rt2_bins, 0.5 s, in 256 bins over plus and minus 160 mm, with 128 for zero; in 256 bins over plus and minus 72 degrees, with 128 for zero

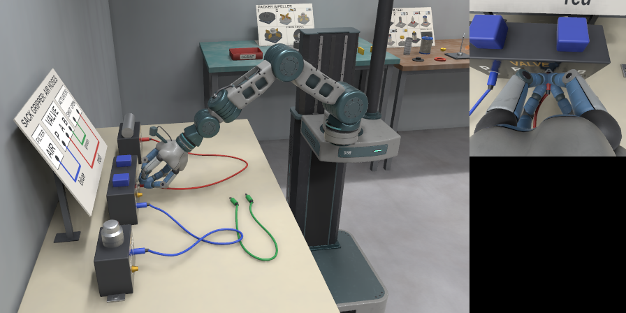R 287 -710 61, 4 -75 -66, -73 43 -53, 9, tips 0 -8 156, 9 0 157, 0 20 156, -16 0 155. Base. Camera 1520 -609 747, -88 13 -45, 14 99 0

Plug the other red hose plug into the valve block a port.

0 128 136 127 121 128 126 208 128 101 139 162 128 144 128 153 142 100 128 142 128 128 128
